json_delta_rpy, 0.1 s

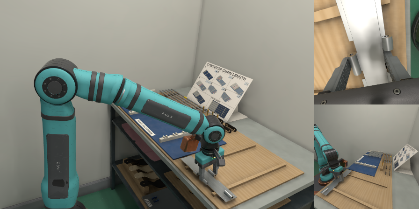R 628 29 33, 13 6 -99, -91 -39 -14, 59. Camera 266 -774 705, 14 90 -40, 99 -13 7

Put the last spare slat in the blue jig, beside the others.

{"arm": {"position": {"x": -4.2, "y": 9.2, "z": 15.0}, "grip": 0.45}}
